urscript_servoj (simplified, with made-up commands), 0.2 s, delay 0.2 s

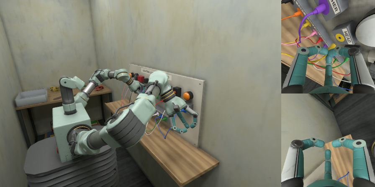R joints 157 56 -129 104 -140 133 41, 441 -478 284, 29 -51 -81, -40 70 -59, 22, tips 0 -19 133, 17 10 132, -17 9 132. L joints 126 35 -96 108 -128 97 44, 566 135 247, 68 -3 -74, 74 -3 68, 1, tips 0 8 129, 9 -3 133, -9 -3 133. Torso joints 215. Base. Camera -5 -894 640, 45 84 -31, 88 -48 -4
right: servoj([2.7432, 0.9784, -2.2522, 1.8070, -2.4418, 2.3294, 0.7076])
right: rq_move(215)
right: set_thumb([0.000, -0.019, 0.133])
right: set_index([0.017, 0.010, 0.132])
right: set_middle([-0.017, 0.009, 0.132])
left: servoj([2.1963, 0.6039, -1.6761, 1.8923, -2.2302, 1.6942, 0.7603])
left: rq_move(253)
left: set_thumb([0.000, 0.008, 0.129])
left: set_index([0.009, -0.003, 0.133])
left: set_middle([-0.009, -0.003, 0.133])
set_torso([0.215])
set_base([0.000, 0.000, 0.0000])

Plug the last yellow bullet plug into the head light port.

right: set_thumb([0.000, -0.019, 0.132])
right: set_index([0.017, 0.009, 0.132])
left: servoj([2.1780, 0.5903, -1.6793, 1.8502, -2.2378, 1.6718, 0.7421])
left: rq_move(255)
left: set_thumb([0.000, 0.004, 0.127])
left: set_index([-0.002, 0.001, 0.124])
left: set_middle([0.003, 0.002, 0.124])
